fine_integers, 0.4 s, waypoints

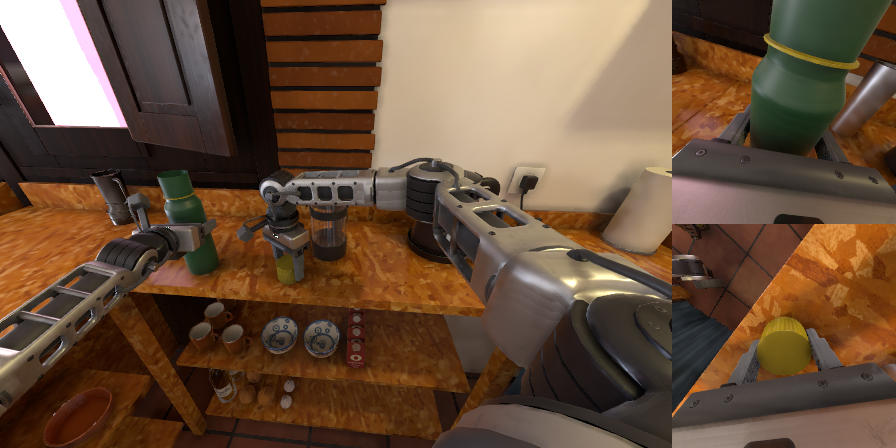R 530 -260 26, 0 0 -100, 99 17 0, 61. L 719 -116 120, 78 -58 -24, -60 -80 0, 73. Camera 109 -58 416, 66 -55 -50, -64 -77 0
53036,-26024,2622,-20256,-23992,21,6112,71946,-11613,12012,20989,-6972,16441,7322

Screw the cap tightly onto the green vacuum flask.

53176,-25908,7093,-18811,-25749,-183,5110,71131,-11432,13671,20558,-7426,17397,6293
